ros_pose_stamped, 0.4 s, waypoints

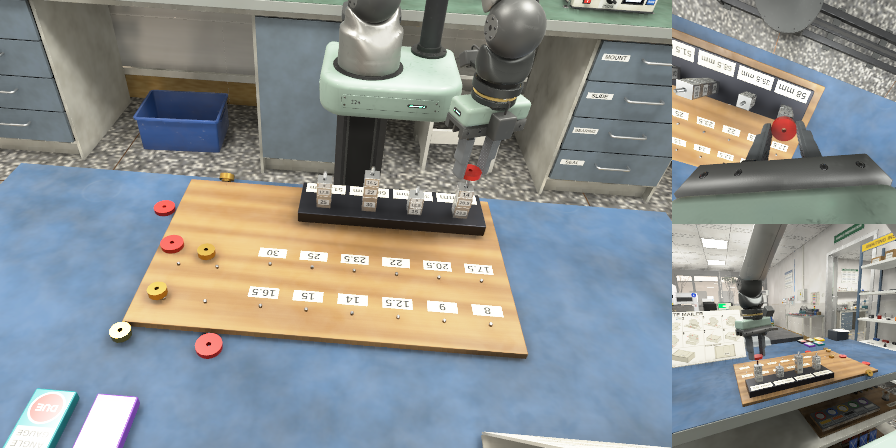R 500 169 132, -1 -3 -100, -42 91 -3, 34. Base. Camera 1186 -27 579, -76 -2 -65, -6 100 5
pose: {position: {x: 0.4995, y: 0.1689, z: 0.1321}, orientation: {x: 0.214, y: -0.977, z: 0.016, w: 0.008}}
gripper: {position: 0.0343}
base: {forward: 0.0000, left: 0.0000, turn_left: 0.000}

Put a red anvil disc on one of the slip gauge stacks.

pose: {position: {x: 0.5003, y: 0.1690, z: 0.1275}, orientation: {x: 0.223, y: -0.975, z: 0.013, w: 0.008}}
gripper: {position: 0.0000}
base: {forward: 0.0000, left: -0.0001, turn_left: 0.000}
